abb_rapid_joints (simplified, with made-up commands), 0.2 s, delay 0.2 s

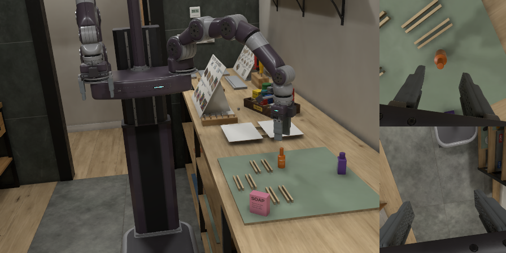R joints -5 -15 34 120 0 41 5, 308 -166 316, 0 0 -100, 0 100 0, 94. L joints 37 58 15 59 0 48 8, 477 498 142, -1 -1 -100, -70 72 1, 54. Torso joints 866. Base. Camera 1823 11 705, -93 10 -34, 13 99 -7
T_ROB_R: MoveAbsJ [-5.2,-14.8,33.6,120.3,0.0,40.8,5.1], v10, fine, tool0;
T_ROB_R: g_MoveTo 94.0;
T_ROB_L: MoveAbsJ [36.5,58.3,15.0,59.4,-0.2,47.9,7.9], v10, fine, tool0;
T_ROB_L: g_MoveTo 54.3;
Set_torso [866.0];
Set_base [0.0,0.0,0.0];

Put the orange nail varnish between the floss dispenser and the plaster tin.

T_ROB_L: MoveAbsJ [36.0,60.0,14.7,58.0,0.1,47.7,7.5], v40, fine, tool0;
Set_base [-0.1,0.0,0.0];
